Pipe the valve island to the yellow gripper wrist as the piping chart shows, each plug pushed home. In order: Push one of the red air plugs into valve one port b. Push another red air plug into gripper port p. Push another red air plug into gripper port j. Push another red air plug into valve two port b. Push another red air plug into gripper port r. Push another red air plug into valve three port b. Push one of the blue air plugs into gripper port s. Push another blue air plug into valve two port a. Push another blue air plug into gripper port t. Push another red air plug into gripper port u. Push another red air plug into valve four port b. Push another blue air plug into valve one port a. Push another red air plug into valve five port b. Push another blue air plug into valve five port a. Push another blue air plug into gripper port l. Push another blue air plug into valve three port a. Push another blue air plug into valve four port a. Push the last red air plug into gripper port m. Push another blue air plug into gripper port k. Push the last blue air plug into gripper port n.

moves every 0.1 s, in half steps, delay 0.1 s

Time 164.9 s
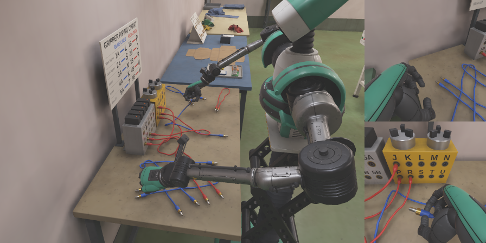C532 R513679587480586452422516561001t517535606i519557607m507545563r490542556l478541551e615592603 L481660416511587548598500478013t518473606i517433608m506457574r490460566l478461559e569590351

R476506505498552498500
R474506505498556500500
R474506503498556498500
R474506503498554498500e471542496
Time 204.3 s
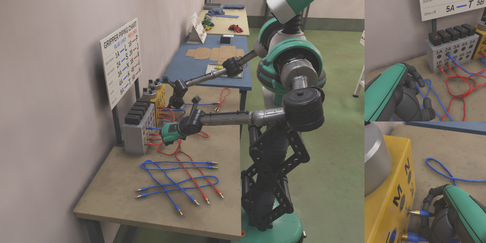C532 R482697603449586498536524590002t516534606i519557608m506546562r490543556l478542551e571637616 L493660478511587548598500478013t518473606i517433608m506457574r490460566l478461559e582590412

R492496502t504518489i504482488
R494496503502502502500t505520487i505480486
Rt505522486i505478485
hold
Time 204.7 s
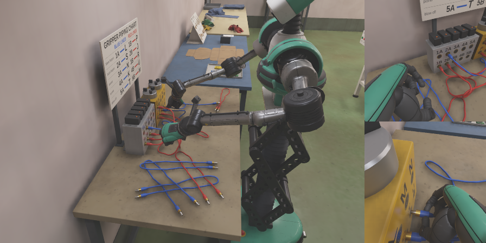C532 R481696603449586501539522590001t514535606i519556608m506546562r490543556l478542551e570636615 L493660478511587548598500478013t518473606i517433608m506457574r490460566l478461559e582590412

Rt506522486
R494496501
R492494502
R488492502500502500500
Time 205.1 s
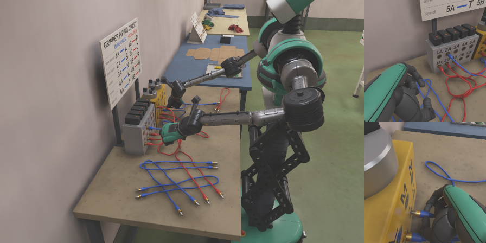C532 R481696603449586501539521590001t514535606i519556608m506546562r490543556l478542551e570636615 L493660478511587548598500478013t518473606i517433608m506457574r490460566l478461559e581590412

R482494503
R478496502500502502500
R472496503500504502500
R470494504500504502500
